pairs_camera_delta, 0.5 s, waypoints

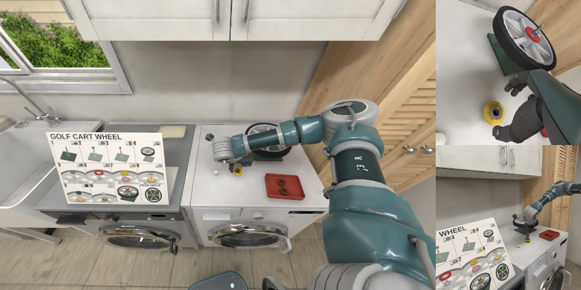R 94 94 663, 3 70 72, 77 -47 43, 64, tips 15 7 124, 24 86 125, 6 86 126, -10 40 66, -21 39 60. Base. Camera 1452, 0 -71 -71

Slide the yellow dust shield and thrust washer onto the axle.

position x=+1 y=+26 z=+27 grip=-10 thumb thumb_x=+0 thumb_y=+5 thumb_z=+0 index index_x=+0 index_y=-6 index_z=+0 middle middle_x=+0 middle_y=-5 middle_z=+0 ring ring_x=+0 ring_y=+0 ring_z=-1 little little_x=+1 little_y=+0 little_z=+0 | base forward=+0 left=+0 turn_left=+0.0
